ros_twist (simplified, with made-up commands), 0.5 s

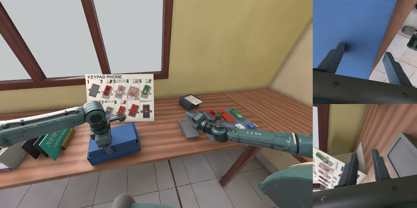R 547 -331 103, 94 16 -29, -17 -51 -84, 26. L 467 112 96, 12 1 -99, -99 -10 -12, 71. Base. Head -14 35. Camera 115 -22 541, 79 -20 -58, -25 -97 0

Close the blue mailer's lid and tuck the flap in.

right_twist: {linear: {x: 0.084, y: -0.180, z: 0.003}, angular: {x: 0.57, y: 0.16, z: 0.00}}
right_gripper: {position: 0.026}
left_twist: {linear: {x: -0.005, y: 0.001, z: -0.033}, angular: {x: -0.01, y: 0.17, z: -0.01}}
left_gripper: {position: 0.071}
cmd_vel: {linear: {x: 0.000, y: 0.000}, angular: {z: 0.000}}
head: {pan: 0.00, tilt: 0.00}
